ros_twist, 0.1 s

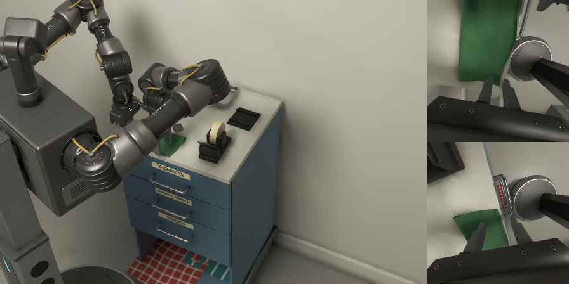R 421 -68 37, 0 0 -100, -96 -28 0, 53. L 384 70 40, 0 0 -100, -96 -27 0, 22. Base. Camera -454 -1250 1441, 50 53 -69, 71 -70 -2

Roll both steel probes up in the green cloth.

right_twist: {linear: {x: 0.080, y: 0.129, z: 0.029}, angular: {x: 0.00, y: 0.00, z: 0.00}}
right_gripper: {position: 0.053}
left_twist: {linear: {x: 0.070, y: 0.182, z: 0.042}, angular: {x: 0.00, y: 0.00, z: 0.00}}
left_gripper: {position: 0.022}
cmd_vel: {linear: {x: 0.000, y: 0.000}, angular: {z: 0.00}}
